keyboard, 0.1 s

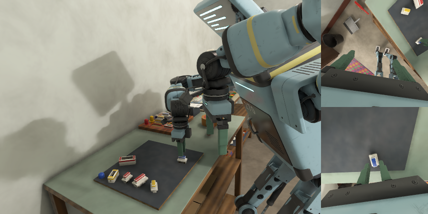R 56 474 813, 0 100 0, 39 0 92, 27. L 132 271 517, 0 100 0, -2 0 100, 110. Base. Camera 539, -3 30 95, 100 9 0

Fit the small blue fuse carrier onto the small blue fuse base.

R> f5
